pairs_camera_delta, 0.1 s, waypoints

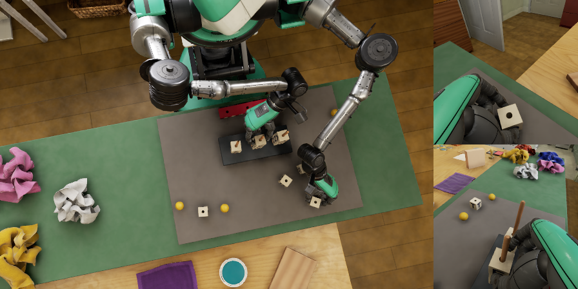R 130 -14 941, 12 59 80, -97 24 -3, 20, tips 16 20 125, 15 66 125, 6 45 63, -10 43 56, -22 41 51. L 335 193 1020, -18 60 78, -95 -32 3, 16, tips 15 -23 124, 16 -64 125, 6 -45 62, -10 -43 56, -22 -42 51. Base. Camera 1865, 0 -14 -99

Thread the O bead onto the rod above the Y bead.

R: position x=+0 y=+0 z=-1 rotation rx=-0.2 ry=+0.1 rz=-0.1 grip=+16 thumb thumb_x=-1 thumb_y=-12 thumb_z=+0 index index_x=+0 index_y=+16 index_z=+0 middle middle_x=+0 middle_y=-1 middle_z=+6 ring ring_x=+0 ring_y=-2 ring_z=+4 little little_x=+0 little_y=-1 little_z=+3 | L: position x=+0 y=+0 z=+0 rotation rx=+0.3 ry=+0.0 rz=+0.0 grip=-14 thumb thumb_x=+1 thumb_y=-12 thumb_z=-2 index index_x=+2 index_y=+12 index_z=-4 middle middle_x=+0 middle_y=+0 middle_z=+1 ring ring_x=+0 ring_y=+0 ring_z=+0 little little_x=+0 little_y=+0 little_z=+0 | base forward=+0 left=+0 turn_left=+0.0
